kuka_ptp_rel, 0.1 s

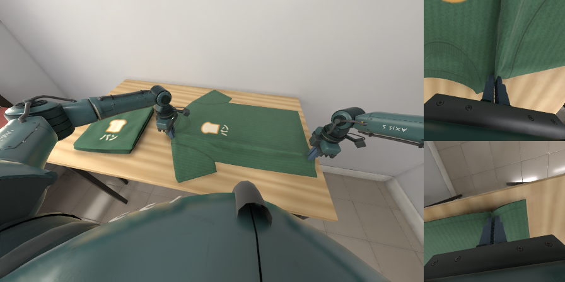R joints 94 45 -124 79 -80 60 -60, 516 -321 36, 0 1 -100, -100 0 0, 4. L joints 71 48 -86 82 78 -78 -54, 512 296 35, 0 1 -100, -100 -2 0, 4. Torso joints 408. Base. Head 12 50. Camera 105 16 532, 63 13 -77, 21 -98 0

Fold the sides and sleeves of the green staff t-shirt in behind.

R: PTP_REL {A1 1.08, A2 0.50, A3 0.29, A4 0.76, A5 0.09, A6 1.10, A7 0.15}
R: GRIP(0.0)
L: PTP_REL {A1 0.77, A2 0.40, A3 0.48, A4 0.68, A5 0.57, A6 -1.28, A7 0.30}
L: GRIP(0.0)
